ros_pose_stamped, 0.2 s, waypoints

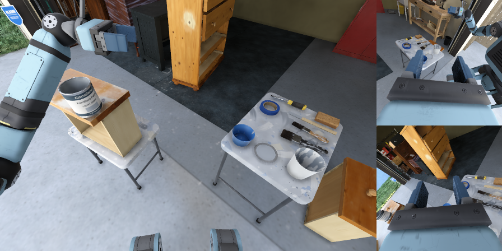R 446 -501 1154, 100 -4 -9, -7 -94 -35, 56. L 611 127 1155, -13 -99 -9, -99 12 10, 65. Camera 145 -5 1338, 64 -4 -76, -7 -100 0
right_pose: {position: {x: 0.4456, y: -0.5014, z: 1.1541}, orientation: {x: -0.722, y: 0.146, z: -0.668, w: 0.106}}
right_gripper: {position: 0.0561}
left_pose: {position: {x: 0.6109, y: 0.1266, z: 1.1554}, orientation: {x: 0.515, y: -0.529, z: 0.418, w: 0.529}}
left_gripper: {position: 0.0647}

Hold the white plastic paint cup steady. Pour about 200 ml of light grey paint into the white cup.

right_pose: {position: {x: 0.4436, y: -0.5059, z: 1.1327}, orientation: {x: -0.717, y: 0.145, z: -0.674, w: 0.107}}
right_gripper: {position: 0.0437}
left_pose: {position: {x: 0.6177, y: 0.1473, z: 1.1472}, orientation: {x: 0.552, y: -0.524, z: 0.407, w: 0.504}}
left_gripper: {position: 0.0437}
